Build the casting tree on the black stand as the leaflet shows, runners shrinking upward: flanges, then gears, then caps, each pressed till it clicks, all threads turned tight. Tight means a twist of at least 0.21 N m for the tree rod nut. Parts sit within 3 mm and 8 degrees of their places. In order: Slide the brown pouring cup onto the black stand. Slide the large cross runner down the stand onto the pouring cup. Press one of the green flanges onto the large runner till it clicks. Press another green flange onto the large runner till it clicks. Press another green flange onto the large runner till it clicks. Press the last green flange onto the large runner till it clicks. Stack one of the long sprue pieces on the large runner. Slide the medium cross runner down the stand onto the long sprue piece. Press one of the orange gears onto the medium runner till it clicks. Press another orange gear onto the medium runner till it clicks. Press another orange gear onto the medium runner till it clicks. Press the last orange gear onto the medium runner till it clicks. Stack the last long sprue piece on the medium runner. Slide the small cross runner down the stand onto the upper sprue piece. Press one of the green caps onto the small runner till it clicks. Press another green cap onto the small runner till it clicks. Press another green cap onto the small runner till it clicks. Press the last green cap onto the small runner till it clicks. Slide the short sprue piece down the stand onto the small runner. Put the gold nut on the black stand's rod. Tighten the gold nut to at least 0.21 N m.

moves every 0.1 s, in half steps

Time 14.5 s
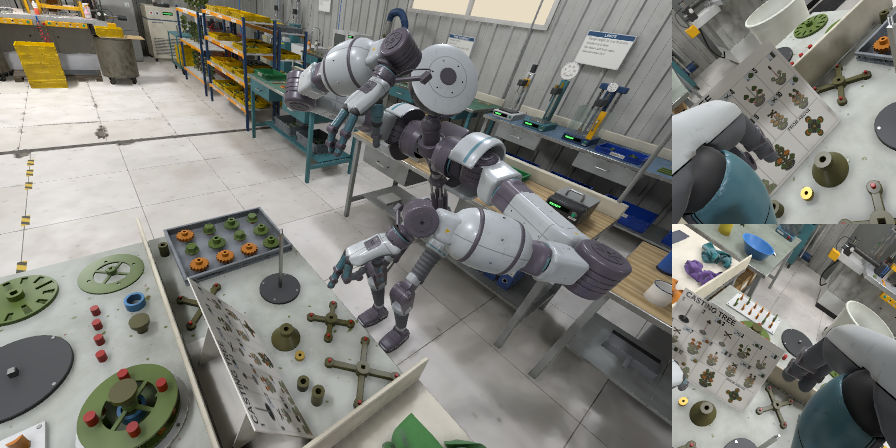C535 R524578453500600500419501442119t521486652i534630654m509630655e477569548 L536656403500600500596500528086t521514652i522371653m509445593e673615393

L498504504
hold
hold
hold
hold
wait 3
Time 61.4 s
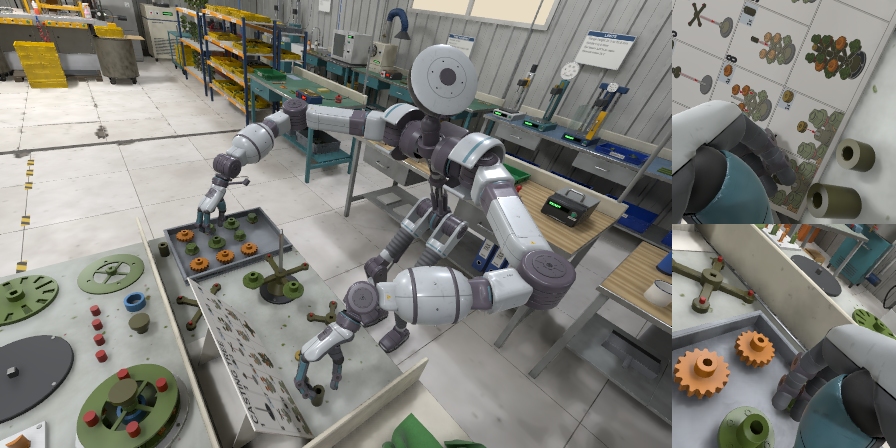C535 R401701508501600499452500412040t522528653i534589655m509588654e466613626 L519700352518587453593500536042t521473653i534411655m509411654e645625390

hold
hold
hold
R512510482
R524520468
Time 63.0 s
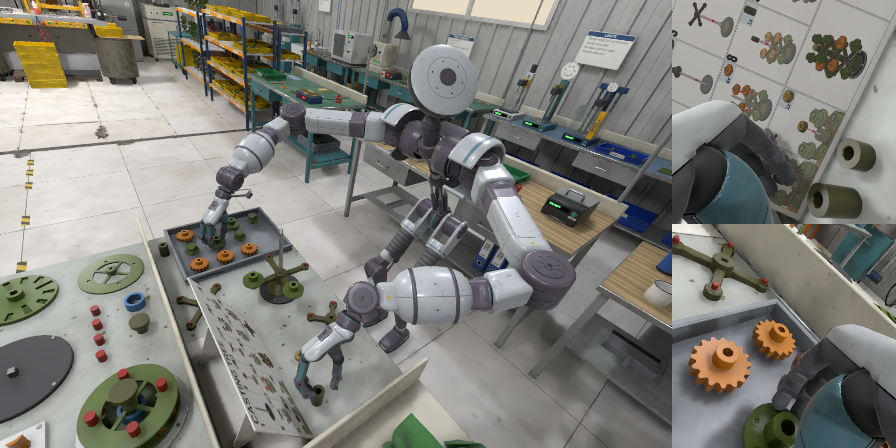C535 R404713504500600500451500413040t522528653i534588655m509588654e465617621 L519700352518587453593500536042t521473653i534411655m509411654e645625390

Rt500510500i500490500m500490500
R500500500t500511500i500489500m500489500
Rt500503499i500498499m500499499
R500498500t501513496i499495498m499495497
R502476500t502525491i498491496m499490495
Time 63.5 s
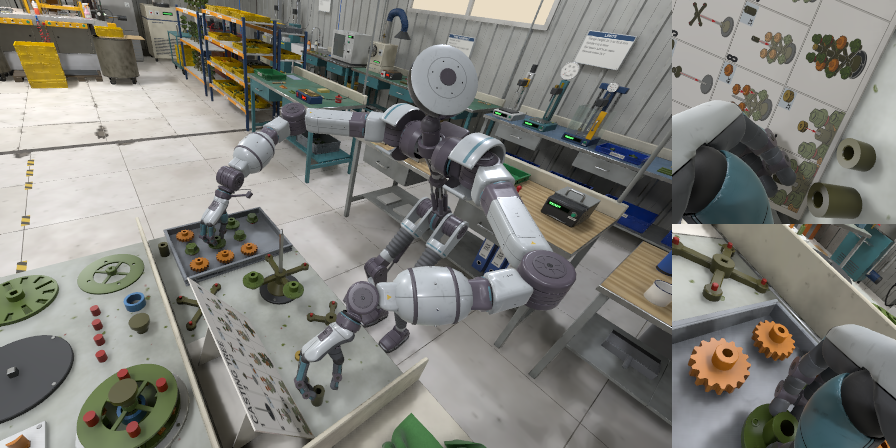C535 R404712504500600500451500413024t522536653i534580654m509580654e465617621 L519700352518587453593500536042t521473653i534411655m509411654e645625390

R506448498t503529490i498487496m499487495
R526428488t502523492i498488496m499488495e502466516
R550428475t502518495i499490498m500490497e502462514
R574442461t502519494i499489497m500489496e500466504
R585462455t502523493i499488497m500488496e498478496
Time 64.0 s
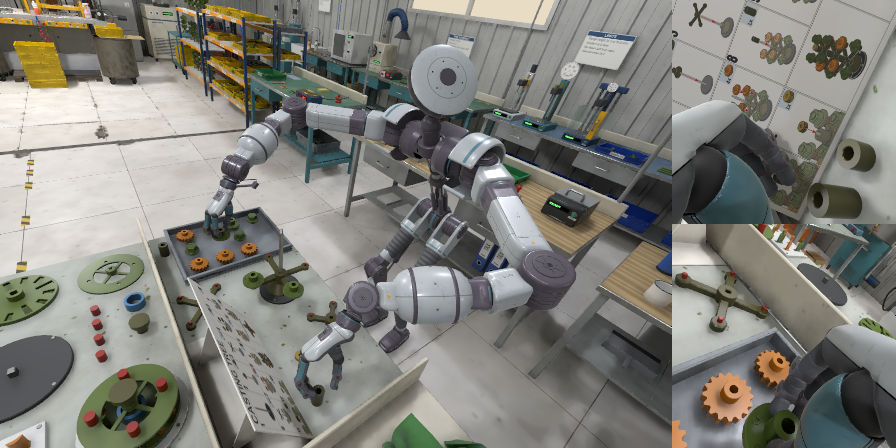C535 R413698500500600500451500413021t522538652i534580654m509580654e465610624 L520700352518587453593500536042t521473653i534411655m509411654e645625390

R591472451t502526491i498486496m499486495e498484492
R593476451t503527490i497486495m499486494e496488484
R593472449e496488482
R595476451e494490474
R593474453e494490472
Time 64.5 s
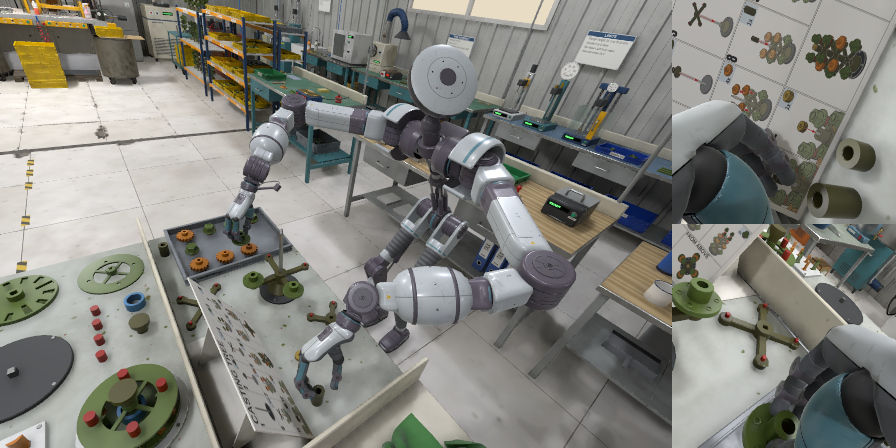C535 R436691488500600500451500413021t522538652i533579654m509579654e464607620 L519700352518587453593500536042t521473653i534411655m509411654e645625390

R589474455e494492468
R576478461e496494472
R556484469e496494476
R532492484
R512500496500500498500t502524492i499487496m500488495
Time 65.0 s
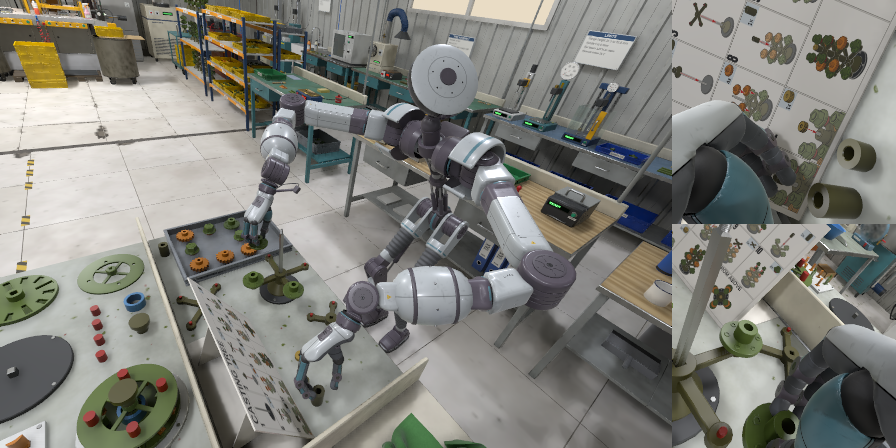C535 R452686479500600500451500413021t522538652i533579654m509579654e463605614 L519700352518587453593500536042t521473653i534411655m509411654e645625390

R500496500t501521494i499489497m500489496
Rt501518494i499490497m500491496
Ri498491497
R510502496
R528506488
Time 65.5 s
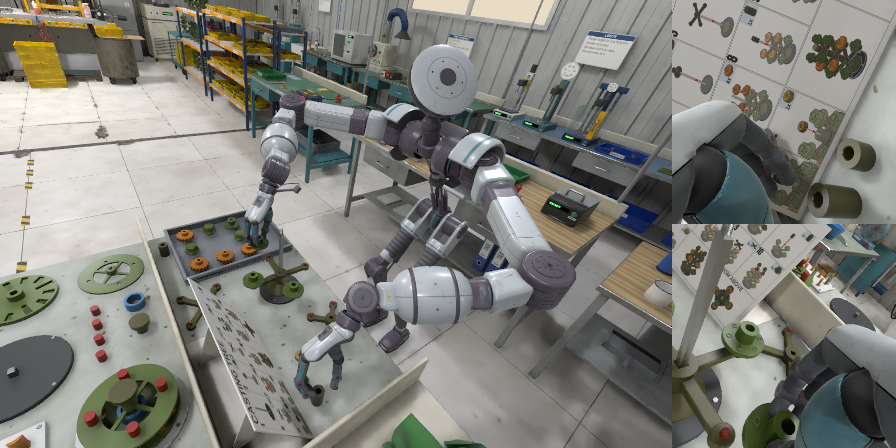C535 R453686479500600500451500413021t521538652i534579654m509580654e463605614 L519700352518587453593500536042t521473653i534411655m509411654e645625390

R544512479
R550514475498500500500
R540518482
R522522492e498506488
R504526498t502520494i499490497m499490496
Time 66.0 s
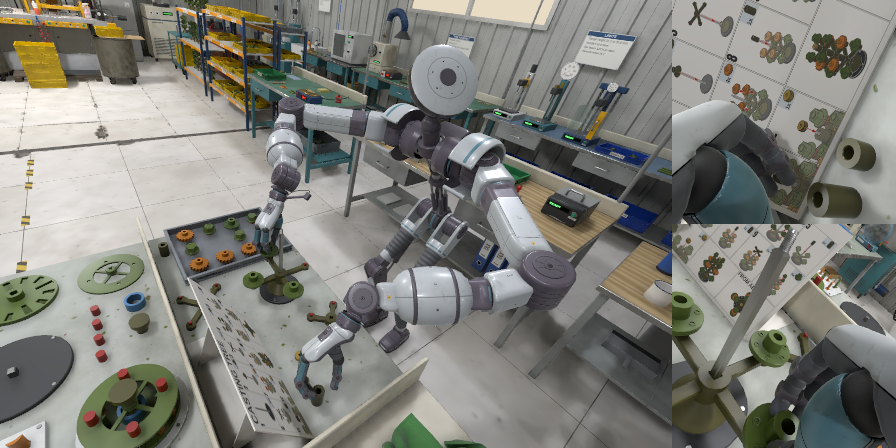C535 R463690474500600499451499413021t521538652i533579654m509580654e462608610 L519700352518587453593500536042t521473653i534411655m509411654e645625390

R500524500t501519495i499491498m500491497
R500522500
R500520500
R500522500
R502524500t502522493i498490497m499489496
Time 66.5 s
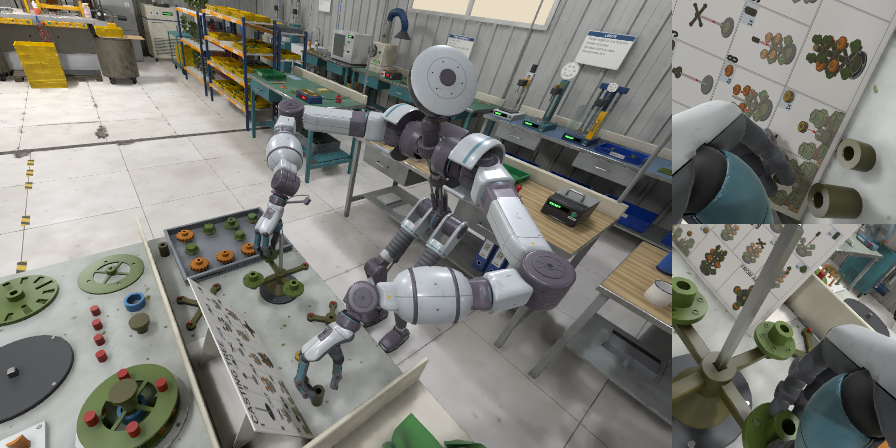C535 R463695475500600498451499413021t521538653i534579654m509580654e462611609 L519700352518587453593500536042t521473653i534411655m509411654e645625390

R502528502t503525491i498488496m499487495
Rt504528490i498487495m499486494
R502516502i498487496m499486495
R502504500
R500490498
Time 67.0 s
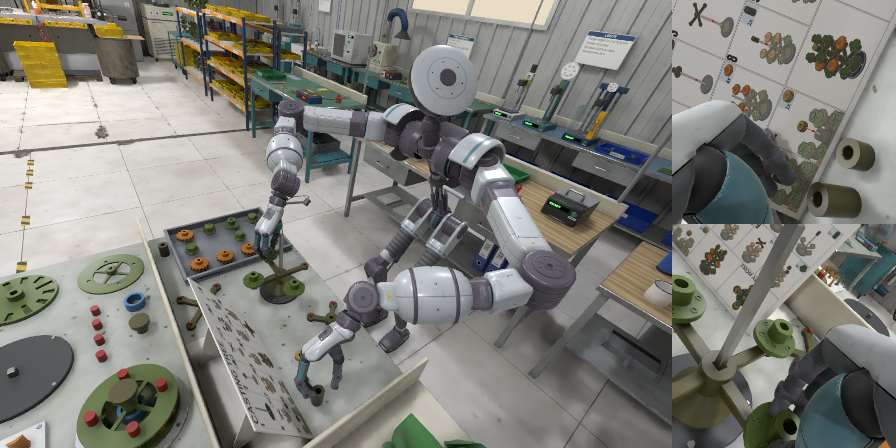C535 R462695474500600498451499413020t520538652i534578654m508580654e462611609 L520700352518587453593500536042t521473653i534411655m509411654e645625390

R500478498
R500476498t504525491i498488496m500488495e500480498
Rt503520494i498490497m500490496
R498490500t503522492i498488496m500488495
Rt503526491i498487496m500486495
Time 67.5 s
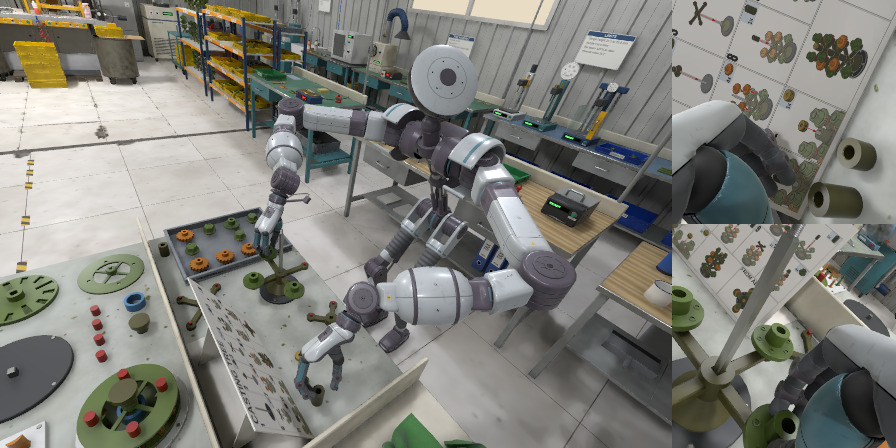C535 R463693474501600499451500413021t521539652i534579654m508580654e462609609 L520700352518587453593500536042t521473653i534411655m509411654e645625390

Rt504527490i498486495m500485494
R498494502t502521494i498489497m500489496
R498502502t501507498i499496499m499496499
R498512502t500499500i500501500m499500500
Rm499501500
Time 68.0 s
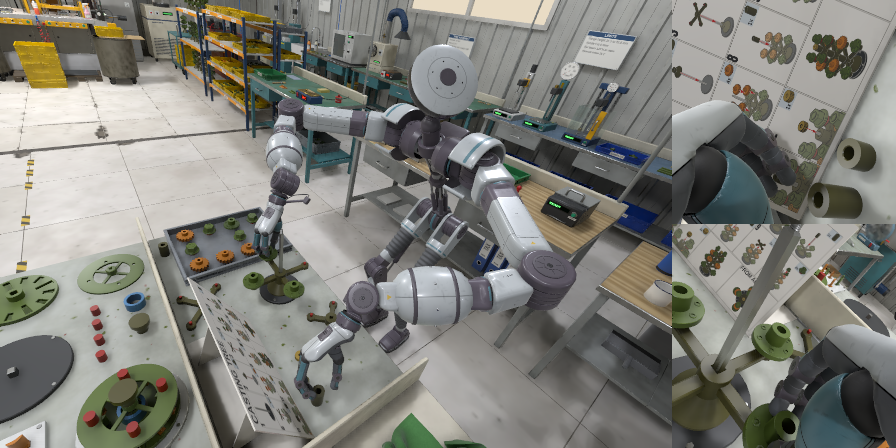C535 R462694474500600499451499413023t521537653i534580655m508581655e462610609 L519700352518587453593500536042t521473653i534411655m509411654e645625390

R500498500t500499500i500501500
R500466500i500501500m500501500
R496444506t500498500i499503500m500503500
R472448534t500492500i499507500m501507500e506470540
R449474567t500491501m501506500e513480566
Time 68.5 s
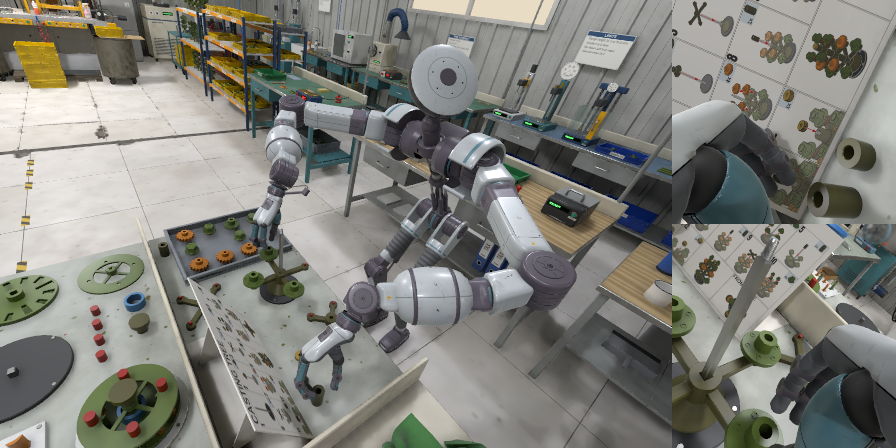C535 R459685478500600499451499413033t521532653i534586655m509586655e463606612 L520700352518587453593500536042t521473653i534411655m509411654e645625390

R429500587i500504500e517494584
R425518593e519502582
R423528593t501499500e521510578
R425522589e523506572
R427524591502500500500e523504566
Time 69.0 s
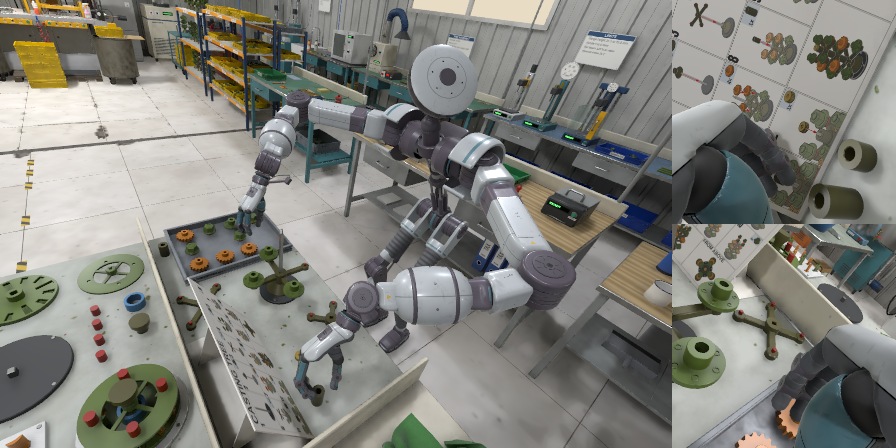C535 R441690500500600499451499413040t521528653i534588655m509588655e468606633 L519700352518587453593500536042t521473653i534411655m509411654e645625390

R427526593e525508566
R425524593e525508560
R423522591e525504556
R425526591e523506548
R425526591e523508546
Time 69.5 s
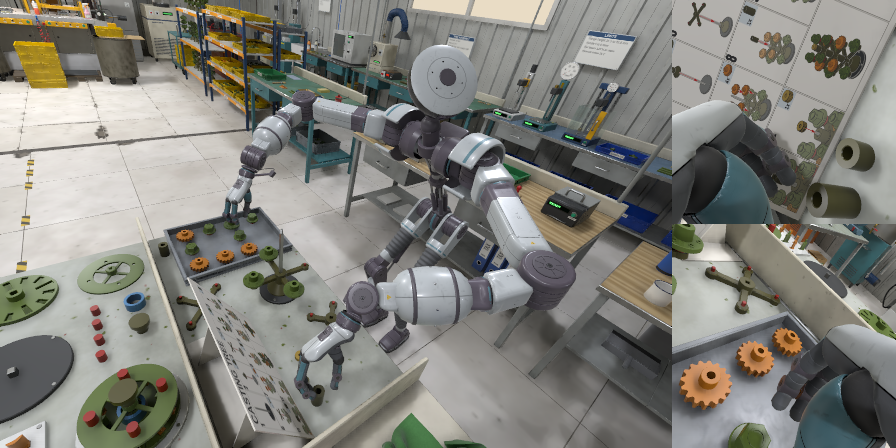C535 R422696524500600499451500413040t521528653i534588655m509588655e474608647 L519700352518587453593500536042t521473653i534411655m509411654e645625390

R425524591e523508542
R429526589e516510530
R439520577e512506522
R453518559
R472508532
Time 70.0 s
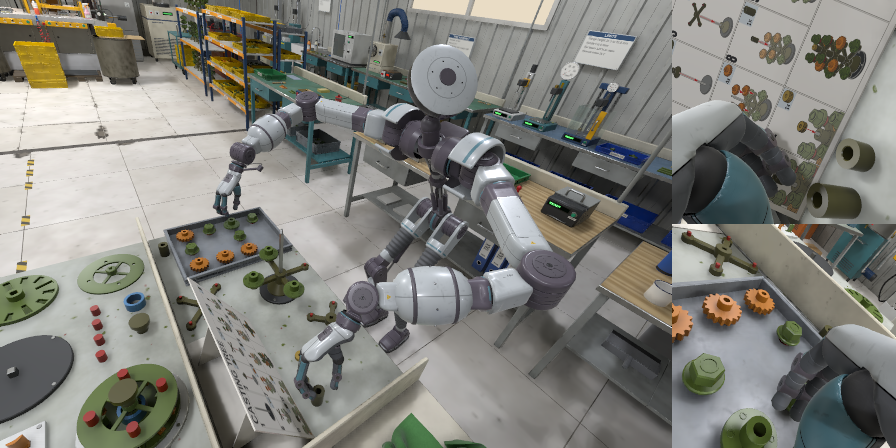C535 R407701542501600499451500413040t521528653i534588655m509588655e478610655 L519700352518587453593500536042t521473653i534411655m509411654e645625390

hold
hold
hold
hold
R512510482
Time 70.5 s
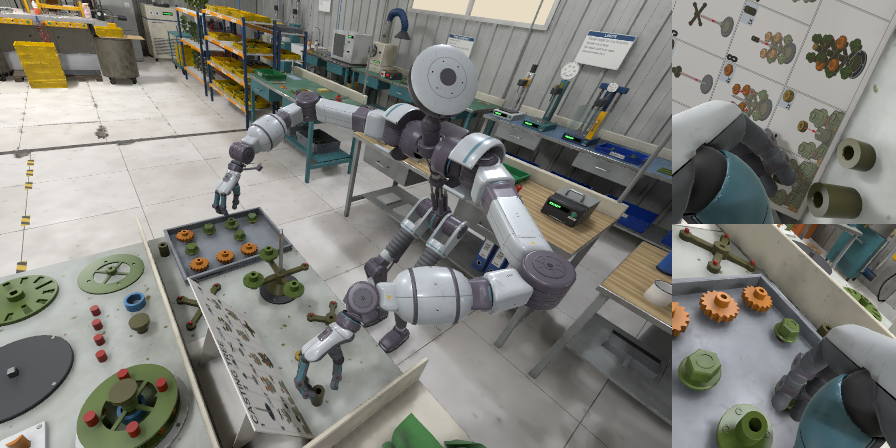C535 R406701543500600500451500413040t521528653i534588655m509588655e478610655 L519700352518587453593500536042t521473653i534411655m509411654e645625390

R524520466
R522538470
R508548488
R500550500
R498536500
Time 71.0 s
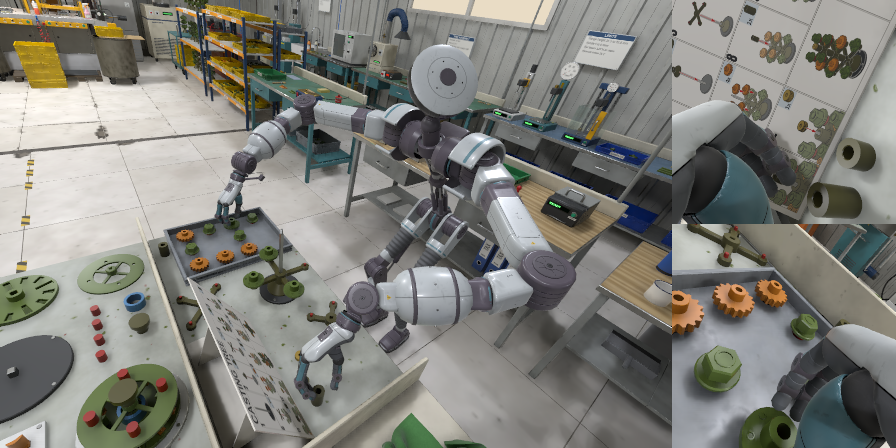C535 R410711538501600500451500413040t521528653i534588655m509589655e476613651 L519700352518587453593500536042t521473653i534411655m509411654e645625390

R500518502
R502506500
hold
R500500500
hold
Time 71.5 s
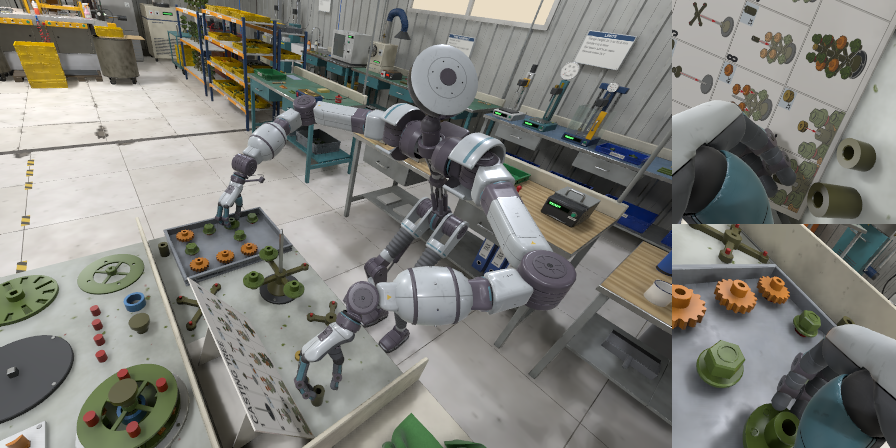C535 R410712538500600500451500413040t521528653i534588655m509589655e476614651 L520700352518587453593500536042t521473653i534411655m509411654e645625390

Rt500504500i500496500m500496500
R500498500t500507500i500493500m500493500
Rt500510500i500490500m500490500
R500500500
Rt500507498i500496499m500496498
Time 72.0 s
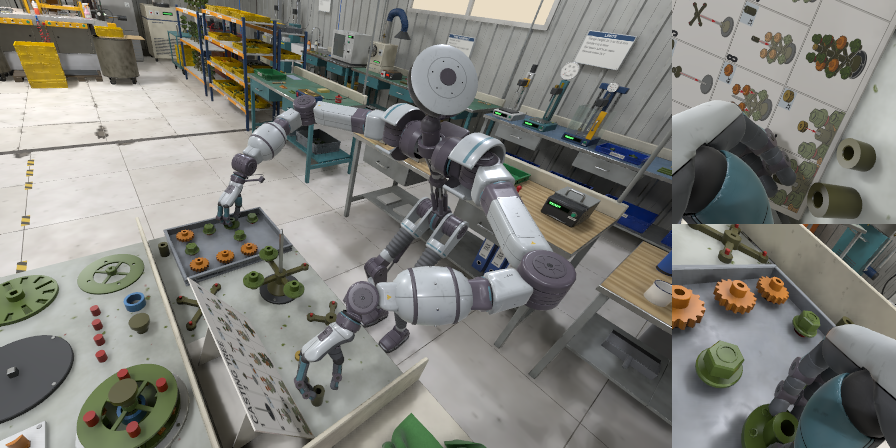C535 R410712538500600500451500413025t521535654i534580655m509581655e476614651 L520700352518587453593500536042t521473653i534411655m509411654e645625390

Rt502518494i499493497m499492496
R500488500t503529490i498487495m499487494e498488498
R502460498t503529490
R518436490t503528490i498486495m499485494
R544432477t503528490i498485495
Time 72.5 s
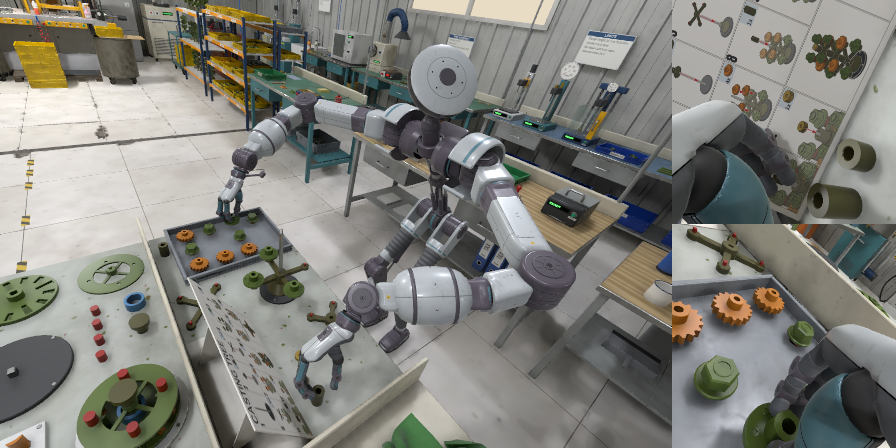C535 R412704537500600500451500413022t521538652i534579654m509580654e476611652 L519700352518587453593500536042t521473653i534411655m509411654e645625390

R572444463
R585464455i498486496
R595482449e498492496
R595488445e494492490
R593484439e488492478
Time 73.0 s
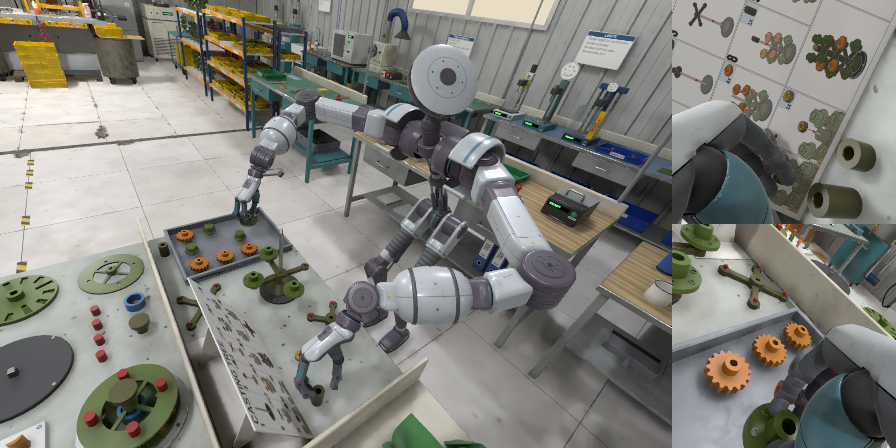C535 R434697525500600500451500413022t521538652i534579654m508580654e477608654 L519700352518587453593500536042t521473653i534411655m509411654e645625390

R591482439
R589478433
R585476431
R583478427e473492444
R581476425
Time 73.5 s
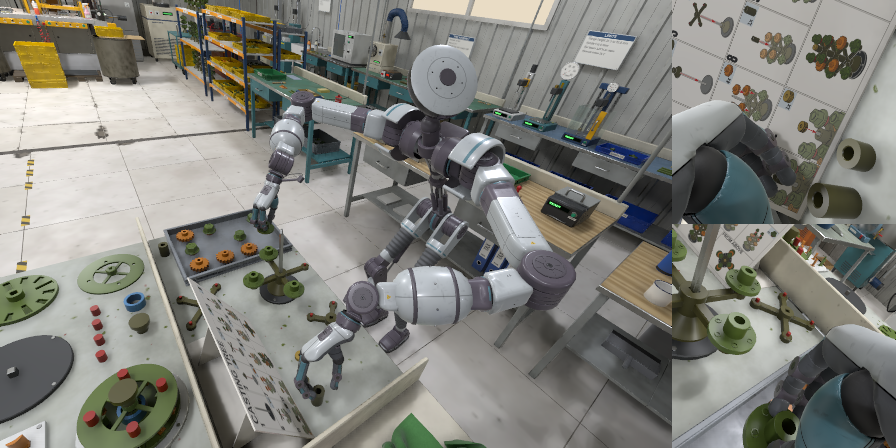C535 R455691508500600500451500413021t521538652i534579654m508580654e472608644 L519700352518587453593500536042t521473653i534411655m509411654e645625390

R579478423
R577478423
R577484421e473498416
R577488419e473492410
R575490417
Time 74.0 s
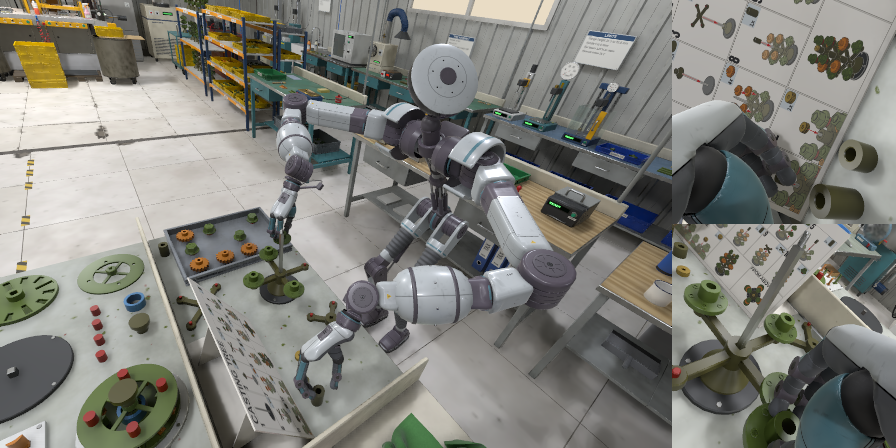C535 R473686490500600499451500413021t521538652i534579654m508580654e465607625 L519699352517587453593500536042t521473653i534411655m509411654e645624390

R573496419
R565494425
R553498439e489500422
R536502462
R516500482
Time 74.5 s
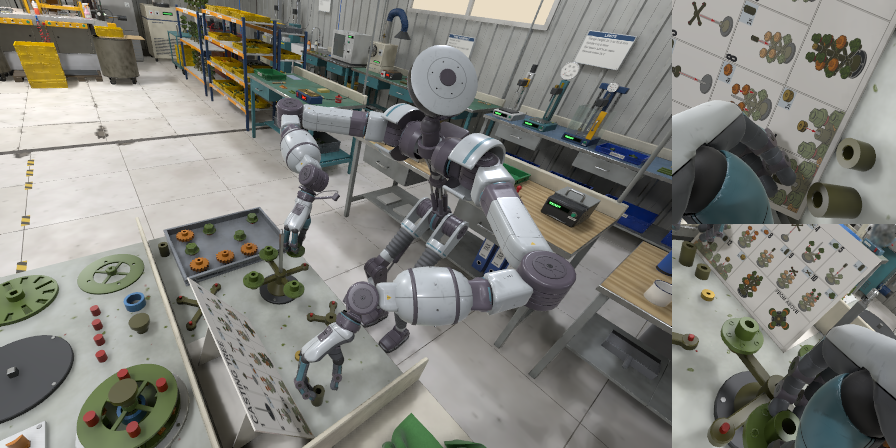C535 R488686473500600500451500413021t521538652i534579654m508580654e462608604 L519700352518587453593500536042t521473653i534411655m509411654e645625390

Rt505528490i497485495
hold
hold
R518506490498500500500
R538510482496500502500
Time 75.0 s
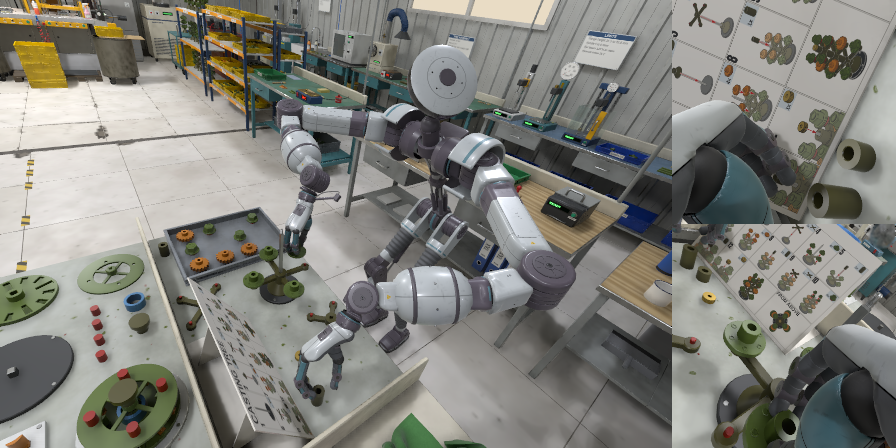C535 R490687472500600499451499413021t521538652i534579654m508580654e462608603 L519700352518587453593500536042t521473653i534411655m509411654e645625390

R550516475494500502500
R546518477494500502500
R530524486
R512526494e502514484
R502526500e500506496
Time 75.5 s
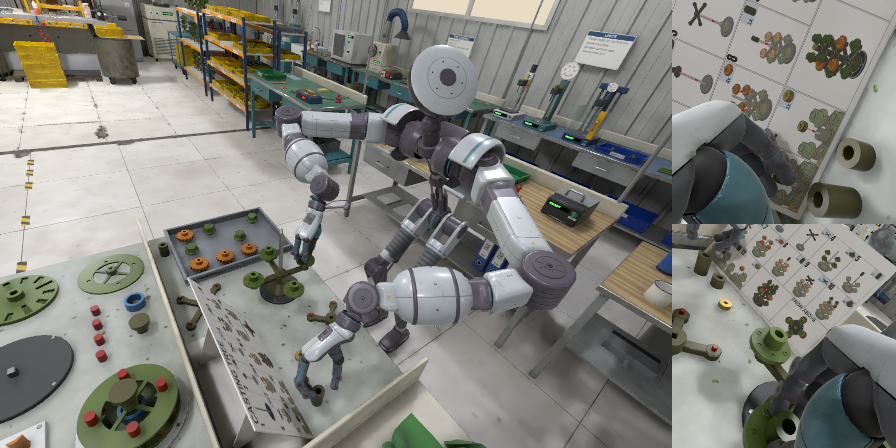C535 R497692468499600496451496413021t521538652i534579654m508580654e462614596 L519700352518587453593500536042t521473653i534411655m509411654e645625390

R500522500e500508500
R500524502
R500520500 L498500502
R498524500 L494510510
R498530500 L488522518
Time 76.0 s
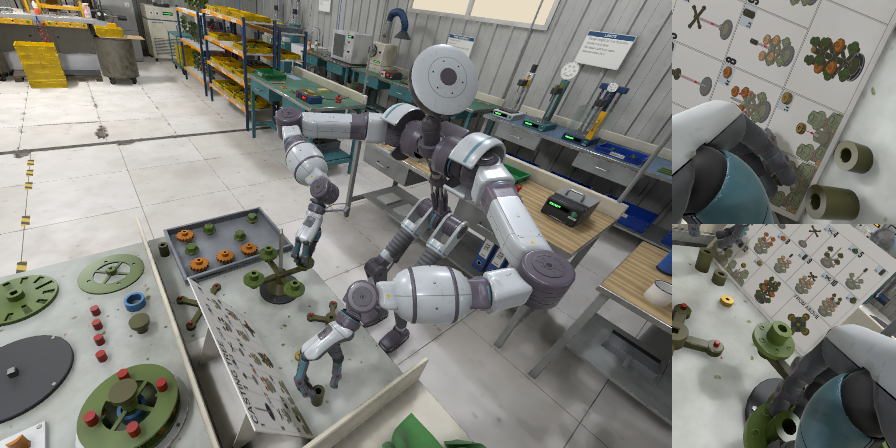C535 R498695469499600495451495413021t521537652i534578654m508579653e462616596 L519701354518587453593500536042t521473653i534411655m509411654e645625390

R498530500 L490542514
R498524500502500500500 L492554504e486516502
R498514500 L498554498
R498500500 L498536496
R498488500e498486504 L498520498
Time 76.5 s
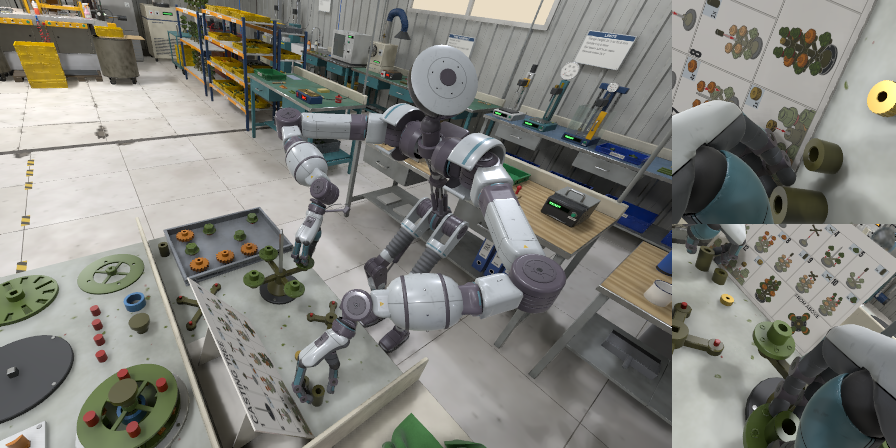C535 R498695469499600496451496413021t521537652i534579654m508579654e462617596 L518711355518587453593500536042t521473653i534411655m509411654e642629391

R498478502e500480500
R500480502
hold
Rt503527490
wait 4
L502498502
hold
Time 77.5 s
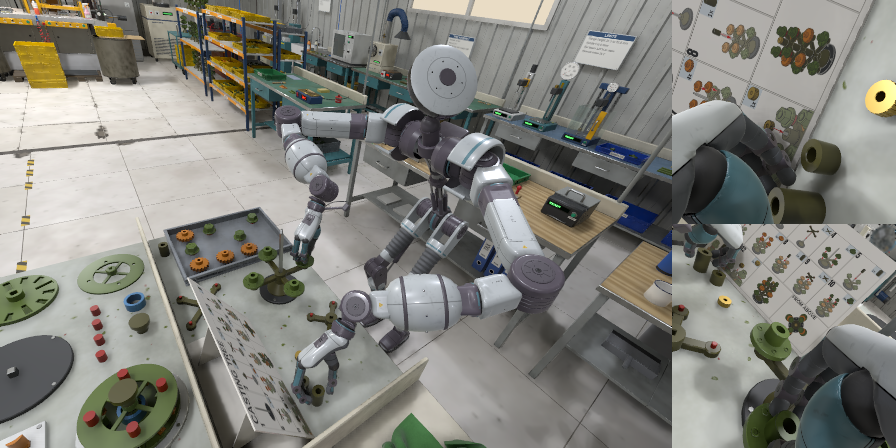C535 R497693469499600496451496413021t521538652i534579654m508581655e462614596 L518711355518587453593500536042t521473653i534411655m509411654e642630391

hold
hold
R504506500t502514496i499492498m500492497 L502498500t500495500i500503500m500503500
R504516500t500501500i500499500m500499500 Lt500493500i500507500m500507500
Rt500499500i500501500m500501500 Li500510500m500510500
R500498500 Lt500495500i500505500m500505500
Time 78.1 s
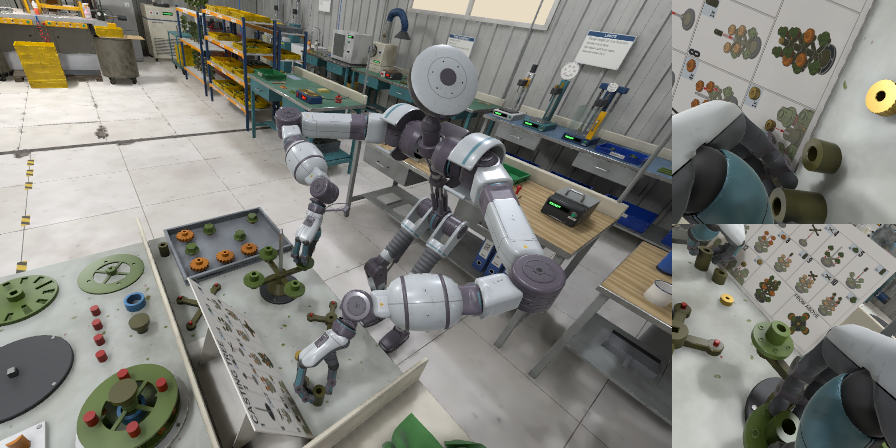C535 R498694469499600496451496413025t521536653i534581655m508582655e462616596 L518711355518587453593500536029t521468653i534418655m509419654e642629391

R498468500t500500499i500501500m500501500 L500502500t500496500m500505500
R494444504500502500500i500501500m500501500e498464510 L500498500t501494498i500503499m500501499
R470440518500514500500t500495500i500505500m500504500e500464522 L500474502t502482495i499509497m500507497
R442456533500528500500t500492501i499507500m500506500e500474538 L498444506t503473491i498513496m500511495
R423480543500538498500m501505500e503490544 L490420524t503473491i498514496m499512495
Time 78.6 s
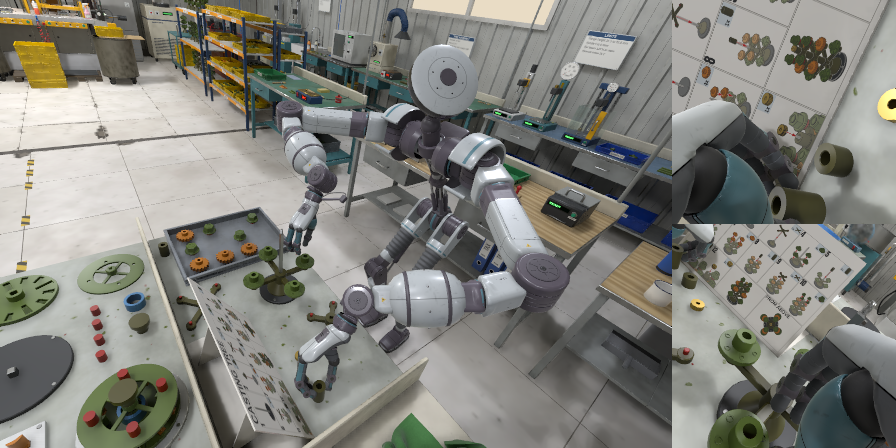C535 R490684473498600496440496420036t521531652i534587655m508587655e462610601 L518704356517587453593500536024t521464653i534419654m509420654e643627390

R413494547500540498500t501495501i500503500e504496540 L483414544
R407498543502540498500e504500536 L471420568t503473491i498516495m499513495
R402496537502540500500e502494530 L465432582t503472491m500514495
R398498525502542500500 L463438588
R394506511502542500500 L465442590500498498500i497516495
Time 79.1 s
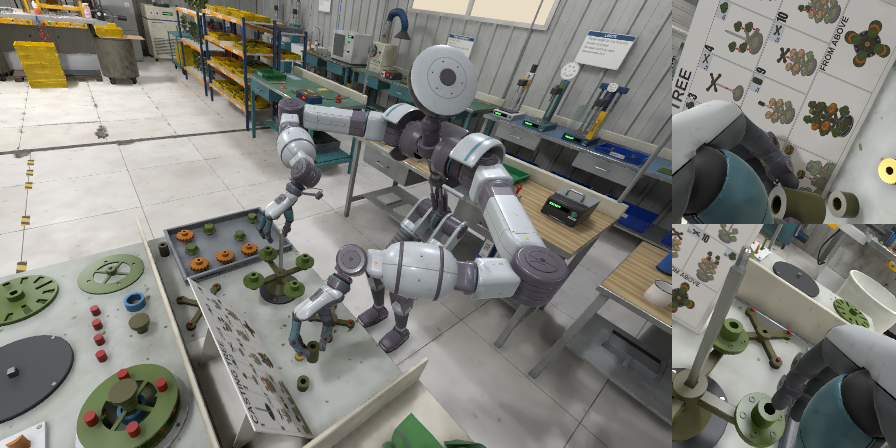C535 R466683482499600497416498446041t521528653i534589655m509588655e462609609 L511686374517587453593501535024t521464653i535420654m509420654e638622390

R390514497502542500500e498508478 L463440590e450480501
R388522489502540500500e498508464 L463440590e442478503
R388526487502540500500e495510456 L463440588t503473491i498515496m499513495e438478507
R388528487502542500500e497514452 L463440590e436482507
R388526485500542502500e497516446 L463442590e436480509
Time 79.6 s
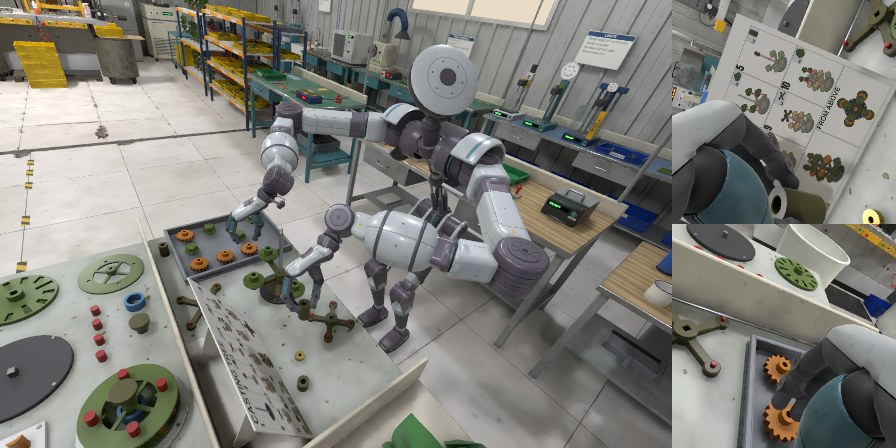C535 R438689480500600499402500479041t521528653i534589655m509588655e462611601 L501671396518587453593501536024t521464653i534420655m509421654e625618391

R388526485500542502500e499516442 L463442590t503475492m500512495e432478511
R388526485500542502500e501516436 L463440588e428476515
R392526487500540500500e503518432 L465440590t503476493i497513496m500511496e426476517
R406522489500534502500e503518438 L465440590e424476521
R428518491500526502500e503514448 L465442590t503477493e422474525
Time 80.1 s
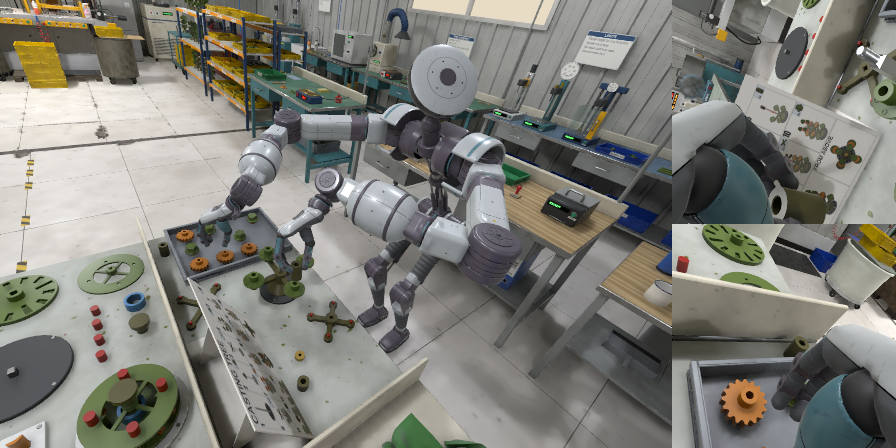C535 R412695477501600499401501512041t521528653i534589655m509589655e462616586 L492657419518587453593500536024t521465653i534420655m509421654e607612394

R460510492500516502500 L463440590i498513496e420472529
R484502496 L465440590e420470533
L465442588e422468535
L467444586e422470539
L471452572e438474533
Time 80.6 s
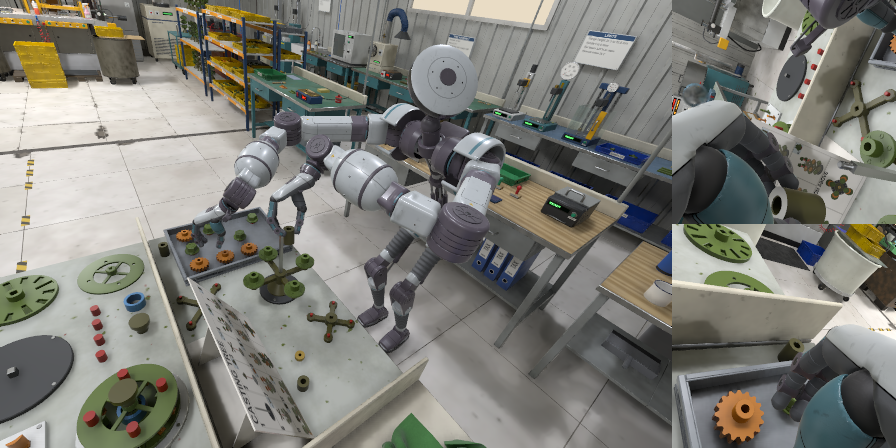C535 R408696477500600499401500516041t521528653i534589655m509589655e462616582 L483642440518586453593500536024t521465653i534420655m509421654e588605402

L477464556e450480529
L488480528
L496492510
hold
hold
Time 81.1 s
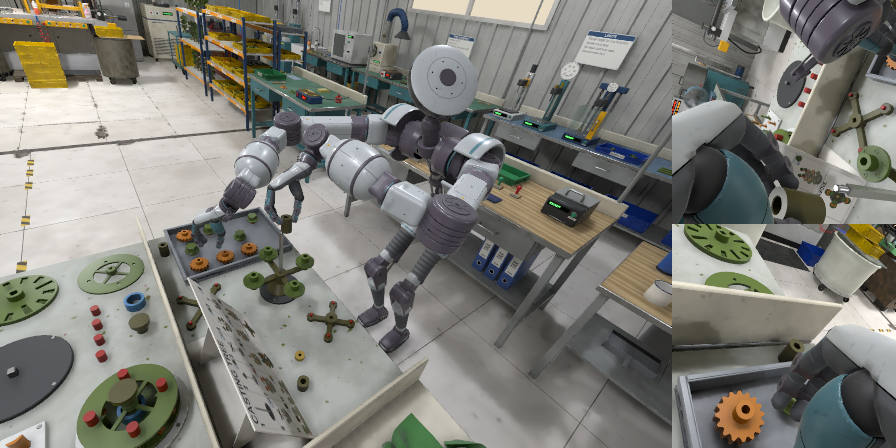C535 R408696476500600499401500516041t521528653i534589655m509589655e462617582 L481638446518587453593500536024t521465653i534420655m509421654e581602406

hold
hold
hold
L498502500
hold
hold
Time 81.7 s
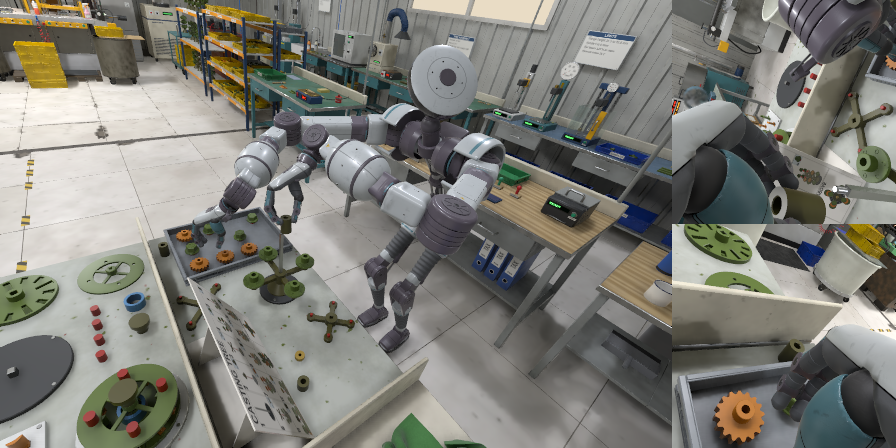C535 R408696476500600499401500516041t521528653i534589655m509589655e462617582 L480639446518587453593500536024t521465653i534420655m509421654e581602406

hold
L488500514508500504500
L478504526516500508500
L478512526514500506500
L488522516508500504500
L496526506
